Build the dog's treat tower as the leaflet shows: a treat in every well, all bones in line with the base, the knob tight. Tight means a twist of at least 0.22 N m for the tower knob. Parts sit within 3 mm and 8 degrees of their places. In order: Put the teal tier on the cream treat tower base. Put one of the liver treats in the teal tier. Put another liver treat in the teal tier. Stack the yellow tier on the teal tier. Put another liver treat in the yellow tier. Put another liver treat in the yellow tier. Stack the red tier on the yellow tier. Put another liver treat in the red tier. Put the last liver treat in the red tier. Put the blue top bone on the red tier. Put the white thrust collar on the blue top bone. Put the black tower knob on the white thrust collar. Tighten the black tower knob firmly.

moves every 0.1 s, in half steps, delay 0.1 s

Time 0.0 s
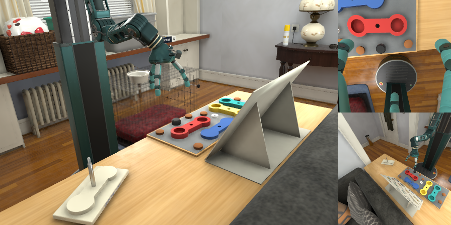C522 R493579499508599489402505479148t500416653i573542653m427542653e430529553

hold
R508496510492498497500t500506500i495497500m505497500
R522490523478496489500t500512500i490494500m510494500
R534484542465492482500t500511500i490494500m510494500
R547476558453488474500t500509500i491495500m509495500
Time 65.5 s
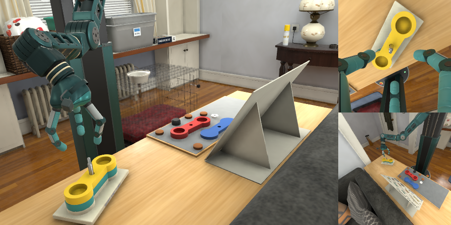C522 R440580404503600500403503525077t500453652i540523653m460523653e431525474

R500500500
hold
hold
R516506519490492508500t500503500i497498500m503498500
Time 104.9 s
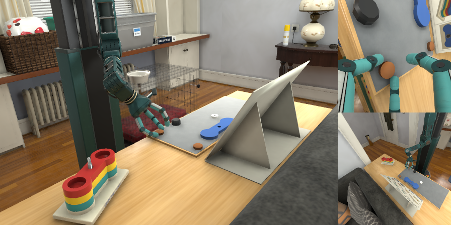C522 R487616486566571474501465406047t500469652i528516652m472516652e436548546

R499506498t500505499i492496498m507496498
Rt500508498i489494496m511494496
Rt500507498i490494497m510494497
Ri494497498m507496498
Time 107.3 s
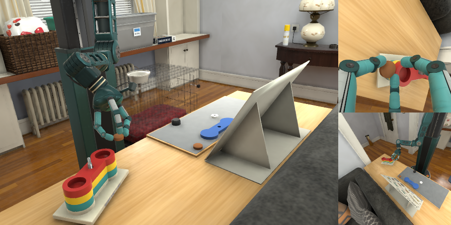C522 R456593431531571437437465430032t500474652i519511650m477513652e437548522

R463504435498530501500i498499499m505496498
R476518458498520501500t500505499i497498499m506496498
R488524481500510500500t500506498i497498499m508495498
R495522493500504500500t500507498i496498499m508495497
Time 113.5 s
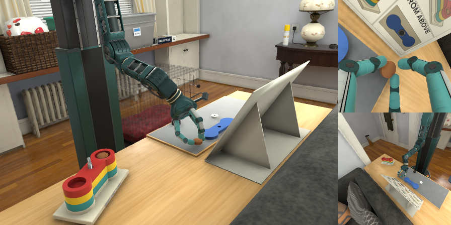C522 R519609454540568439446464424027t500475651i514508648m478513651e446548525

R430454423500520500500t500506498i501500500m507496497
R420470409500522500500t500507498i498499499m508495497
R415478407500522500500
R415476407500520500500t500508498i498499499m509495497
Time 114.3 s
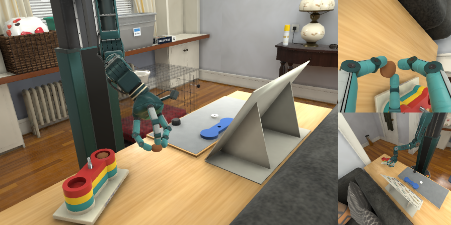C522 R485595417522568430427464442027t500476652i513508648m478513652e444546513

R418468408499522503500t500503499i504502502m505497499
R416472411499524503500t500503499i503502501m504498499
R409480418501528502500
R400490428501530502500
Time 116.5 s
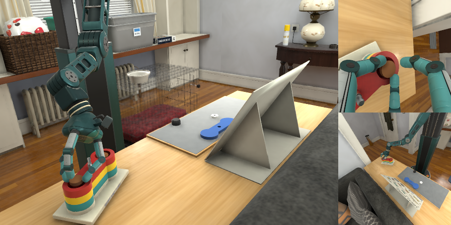C522 R439597387492568427410464476033t500474652i518510650m476514652e434536488

Rt500496500i503502500m497502500
Rt500495500m497502500
Rm497502500
Rt500496501m497502500
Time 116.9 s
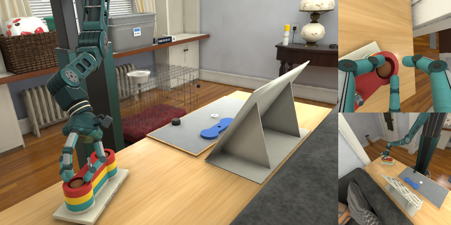C522 R439597387492568427410464476039t500471651i521512650m474515652e434536488

R502498499t500493501i504503500m495503500
R503478497t500486501i511506501m489506500
R510454498500498500500t500479501i516509502m486508500
R539440512499496503500t500485500i516509501m488507500
R570444530499494503500t500494500i511506501m494504500
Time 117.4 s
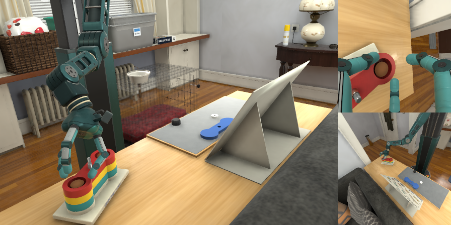C522 R440592387492568427410464475063t500457652i531518651m464521652e435536489

R594460546499494503500
R606476554496494502500t500502500
R609490562496496500500
R604498566497496497500
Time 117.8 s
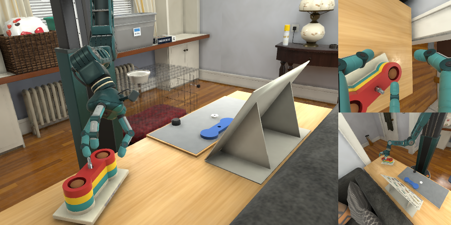C522 R459583395494567426412462472080t500451652i541524652m458524652e441541498

R601504569498498494500
R598510572496500491500
R598514577497502488500
R594514578499502487500
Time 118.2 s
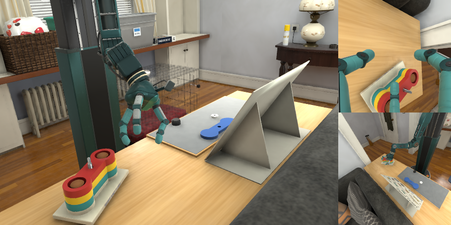C522 R481584410497566425411464472079t500452652i541524652m458524652e446545511

R593514581501500487500
R589516582501498487500
R587516586504498490500
R585514587507498491500
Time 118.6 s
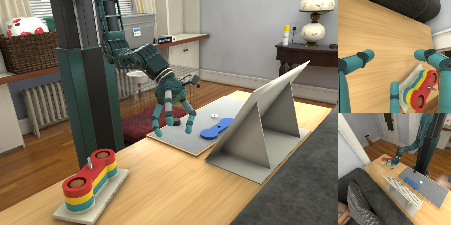C522 R501587427503566425408473473079t500452652i541524652m458524652e447547521

R585516587510496492500
R584522589515496494500
R579528589524498495500
R577534588531500496500
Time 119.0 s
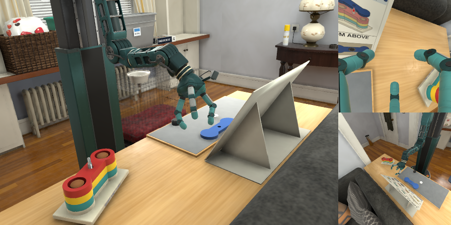C522 R519591446507571430407480470079t500452652i541524652m458524652e449548525

R570542588540502499500
R566544588550502501500
R560542590557504503500
R554540590561506506500
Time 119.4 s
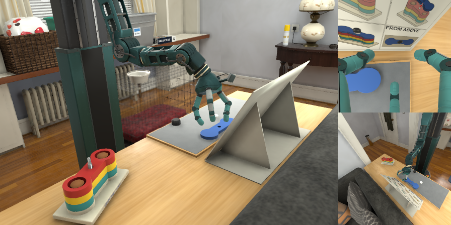C522 R535599465507588452406490467079t500452652i541524652m458524652e458546522

R545532583557508507500
R534524568548506506500
R520522548535504505500
R512522530522504502500
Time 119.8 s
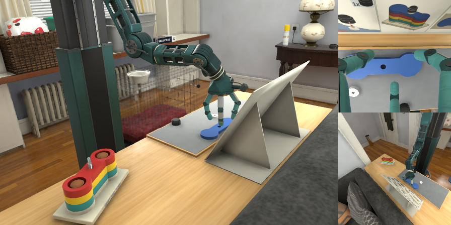C522 R545607484501599490405498469079t500452652i541524652m458524652e470541516

R505514513511502500500
hold
hold
R498500501
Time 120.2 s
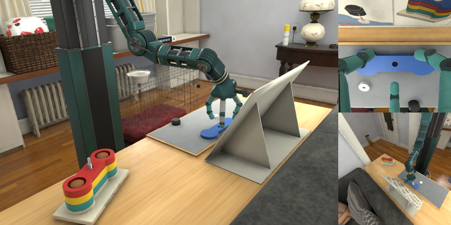C522 R546610488500600500404500471079t500452652i541524652m458524652e473539515

hold
R500512500
R500532500
R498544501
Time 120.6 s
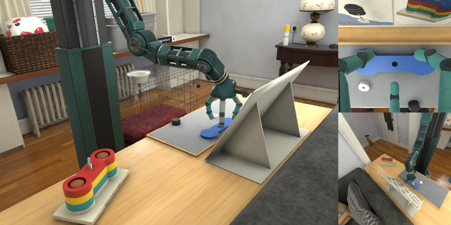C522 R546611488500600500404500471079t500452652i541524652m458524652e473539515

R498538501
R502522499
R502510499
hold
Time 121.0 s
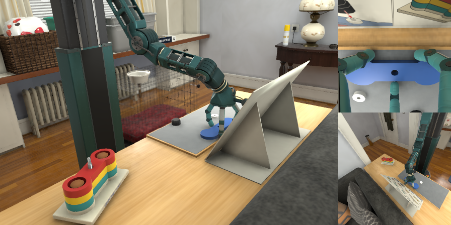C522 R546618488500600500404500471079t500452652i541524652m458524652e475538513

Ri501501500
Rt500506500i495497500m505497500
Rt500511500i490494500m509495500
Rt500512500m510494500
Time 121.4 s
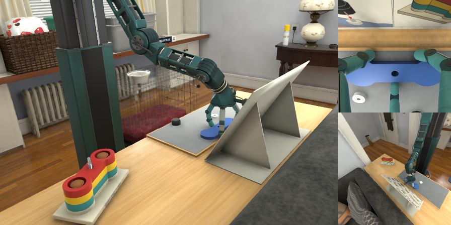C522 R546618488500600500404500471078t500453652i541524652m459524652e475538513

Rt500512500i490494500m510494500
Rt500512500i490494500m497501500
Rt500498500i490494500
Ri489494500
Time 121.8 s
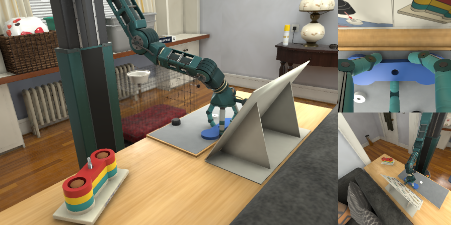C522 R546618488500600500404500471056t500467653i531518653m465520652e475538513

R496504502t500506498i495497498m510494499
Rt500517496i489494495m519489496
Rt500521493i483490490m525486492
Rt500515494i484491491
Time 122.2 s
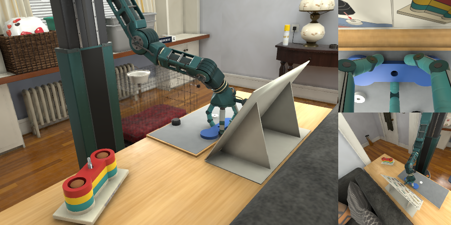C522 R546618488500600500404500471049t500471652i524514652m464521652e475538513

Ri486492493
hold
Rt500511496
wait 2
R496476500500498500500
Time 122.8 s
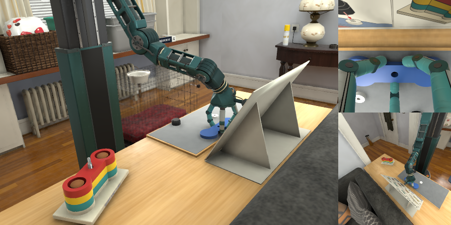C522 R546618488500600500404500471045t500475650i521512650m463521652e475538513

R490450496501492502500
R466446479500474506500
R438460465500454511500
R424478455502440510500
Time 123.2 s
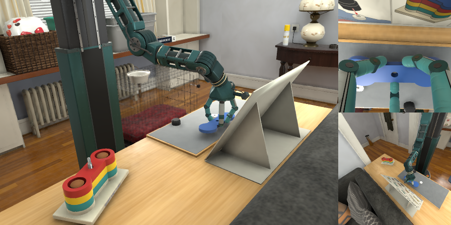C522 R543611486498600500407498462045t500475650i521512650m463521652e472539513

R425492453503434507500
R434502453503434503500
R438506454504434498500
R442508452505434496500
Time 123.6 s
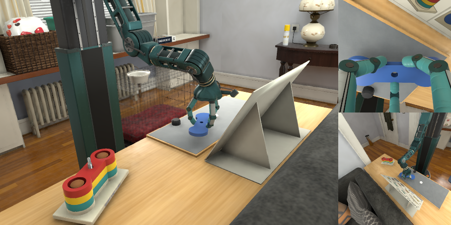C522 R527608477494600499434495425045t500475650i521512650m463521652e470538507

R444510452505434496500
R447510448503434497500
R448510446501434497500
R449508443500434500500
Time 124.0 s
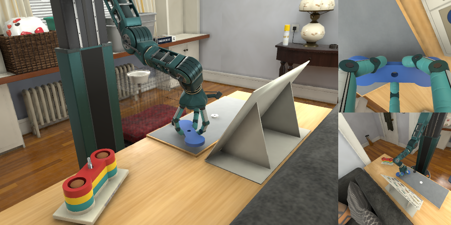C522 R515611467498600500477499403044t500475650i521512650m463521652e471534497

R450504445498434501500
R452496446496434502500
R454492445495434504500
R456486444495434504500
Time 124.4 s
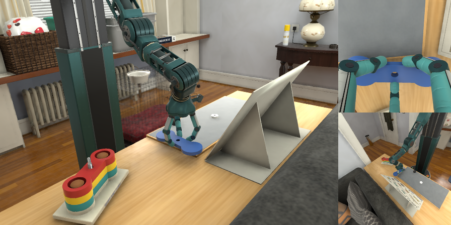C522 R504612455500600498525499403044t500475650i521512650m463521652e473526487

R460482443495434504500
R463478441495434504500
R464472439494434502500
R464464437497434503500
